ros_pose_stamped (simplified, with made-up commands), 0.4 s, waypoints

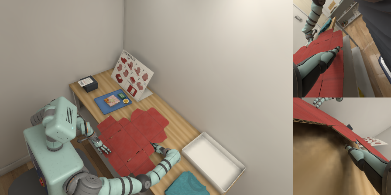R 613 -183 778, 7 21 -98, 6 98 21, 25, tips 46 87 62, 22 121 81, 4 128 86. L 300 92 775, -1 1 -100, -45 89 1, 25, tips 46 -87 63, 23 -121 82, 4 -130 85. Base. Camera 4 -562 2012, 52 48 -70, 75 -65 11
right_pose: {position: {x: 0.6130, y: -0.1833, z: 0.7779}, orientation: {x: 0.034, y: 0.993, z: 0.106, w: 0.031}}
right_gripper: {position: 0.0246}
right_thumb: {thumb_x: 0.0461, thumb_y: 0.0874, thumb_z: 0.0623}
right_index: {index_x: 0.0224, index_y: 0.1208, index_z: 0.0810}
right_middle: {middle_x: 0.0040, middle_y: 0.1284, middle_z: 0.0855}
left_pose: {position: {x: 0.3001, y: 0.0924, z: 0.7747}, orientation: {x: 0.233, y: -0.972, z: -0.007, w: 0.002}}
left_gripper: {position: 0.0250}
left_thumb: {thumb_x: 0.0462, thumb_y: -0.0875, thumb_z: 0.0626}
left_index: {index_x: 0.0227, index_y: -0.1206, index_z: 0.0815}
left_middle: {middle_x: 0.0035, middle_y: -0.1296, middle_z: 0.0845}
base: {forward: 0.0000, left: 0.0000, turn_left: 0.000}

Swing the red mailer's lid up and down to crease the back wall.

right_pose: {position: {x: 0.6169, y: -0.1559, z: 0.7752}, orientation: {x: 0.021, y: 0.992, z: 0.119, w: 0.033}}
right_gripper: {position: 0.0241}
right_thumb: {thumb_x: 0.0461, thumb_y: 0.0874, thumb_z: 0.0624}
right_index: {index_x: 0.0223, index_y: 0.1207, index_z: 0.0810}
right_middle: {middle_x: 0.0040, middle_y: 0.1284, middle_z: 0.0856}
left_pose: {position: {x: 0.3018, y: 0.0928, z: 0.7810}, orientation: {x: 0.233, y: -0.972, z: -0.009, w: 0.003}}
left_gripper: {position: 0.0244}
left_thumb: {thumb_x: 0.0456, thumb_y: -0.0879, thumb_z: 0.0627}
left_index: {index_x: 0.0221, index_y: -0.1207, index_z: 0.0810}
left_middle: {middle_x: 0.0038, middle_y: -0.1273, middle_z: 0.0878}
base: {forward: 0.0001, left: 0.0001, turn_left: 0.000}
